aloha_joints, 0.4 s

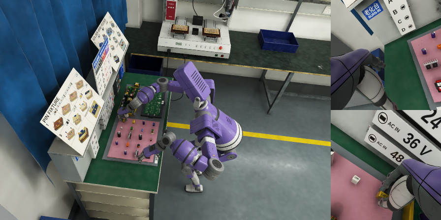R joints 117 20 -84 79 49 -75 65, 670 -30 39, 0 0 -100, 100 -5 0, 11, tips 15 31 125, 24 56 126, 6 57 126, -10 41 66. L joints 77 104 -22 128 -95 75 -131, 420 380 197, 0 0 -100, -97 -26 0, 96, tips 15 12 123, 21 -106 124, 4 -106 125, -13 -107 122. Torso joints 297. Base. Camera 339 1155 1480, 1 -68 -73, -100 -7 6
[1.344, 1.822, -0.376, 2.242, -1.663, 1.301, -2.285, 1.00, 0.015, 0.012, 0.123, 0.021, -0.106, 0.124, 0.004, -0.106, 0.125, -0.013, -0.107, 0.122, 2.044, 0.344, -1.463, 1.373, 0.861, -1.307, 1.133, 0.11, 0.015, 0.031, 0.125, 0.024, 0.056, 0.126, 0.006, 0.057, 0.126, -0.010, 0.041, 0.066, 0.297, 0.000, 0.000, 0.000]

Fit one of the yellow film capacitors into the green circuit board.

[1.342, 1.822, -0.384, 2.245, -1.669, 1.295, -2.282, 1.00, 0.015, 0.012, 0.123, 0.021, -0.106, 0.124, 0.004, -0.106, 0.125, -0.013, -0.107, 0.122, 2.081, 0.356, -1.461, 1.391, 0.897, -1.330, 1.127, 0.00, 0.016, 0.044, 0.121, 0.023, 0.049, 0.124, 0.006, 0.050, 0.123, -0.010, 0.041, 0.061, 0.300, 0.000, 0.000, 0.000]
